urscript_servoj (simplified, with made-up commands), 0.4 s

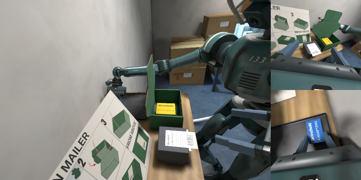R joints 63 27 -38 45 -102 81 -63, 657 -244 823, 23 54 -81, 92 -40 0, 51. L joints 12 35 35 137 -80 90 -14, 354 237 1047, 53 -79 -31, -83 -56 1, 110. Torso joints 303. Base. Camera 609 452 1334, -10 -85 -52, -98 18 -11
right: servoj([1.1065, 0.4776, -0.6627, 0.7891, -1.7859, 1.4093, -1.1022])
right: rq_move(138)
left: servoj([0.2051, 0.6161, 0.6105, 2.3908, -1.3939, 1.5762, -0.2474])
left: rq_move(0)
set_torso([0.303])
set_base([0.000, 0.000, 0.0000])

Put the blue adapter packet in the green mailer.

right: servoj([1.0435, 0.6169, -0.5659, 1.0808, -1.7557, 1.5141, -0.9168])
right: rq_move(143)
